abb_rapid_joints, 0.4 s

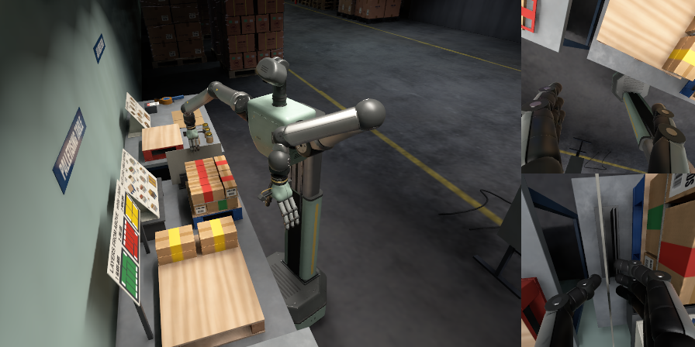R joints 46 97 -97 56 -48 34 -11, 165 -810 270, 2 7 -100, 32 95 7, 20, tips 0 -19 145, 23 18 146, 0 18 146, -23 18 146. L joints 3 127 9 140 -66 32 -121, 332 353 551, 0 0 -100, 0 -100 0, 126, tips 0 76 145, 23 -74 147, 0 -74 147, -23 -74 147. Torso joints 863. Base. Camera 926 1110 1364, -47 -69 -55, -81 58 -3
T_ROB_R: MoveAbsJ [46.4,96.6,-97.1,55.8,-48.0,33.7,-11.3], vmax, fine, tool0;
T_ROB_R: g_MoveTo 19.6;
T_ROB_R: Set_thumb [0.0,-19.2,144.8];
T_ROB_R: Set_index [23.0,18.3,146.5];
T_ROB_R: Set_middle [0.0,18.0,146.4];
T_ROB_R: Set_ring [-23.0,18.1,146.4];
T_ROB_L: MoveAbsJ [3.0,127.2,9.1,140.3,-65.6,31.5,-120.6], vmax, fine, tool0;
T_ROB_L: g_MoveTo 126.1;
T_ROB_L: Set_thumb [0.0,75.7,144.9];
T_ROB_L: Set_index [23.0,-74.1,146.5];
T_ROB_L: Set_middle [0.0,-74.1,146.5];
T_ROB_L: Set_ring [-23.0,-74.1,146.5];
Set_torso [862.8];
Set_base [0.0,0.0,0.0];

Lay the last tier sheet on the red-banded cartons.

T_ROB_R: MoveAbsJ [46.4,96.6,-97.2,55.8,-47.9,33.8,-11.2], vmax, fine, tool0;
T_ROB_R: g_MoveTo 13.9;
T_ROB_R: Set_thumb [0.0,-15.3,144.8];
T_ROB_R: Set_index [23.0,14.3,146.5];
T_ROB_R: Set_middle [0.0,14.5,146.4];
T_ROB_R: Set_ring [-23.0,14.1,146.4];
Set_base [0.0,-0.1,0.0];
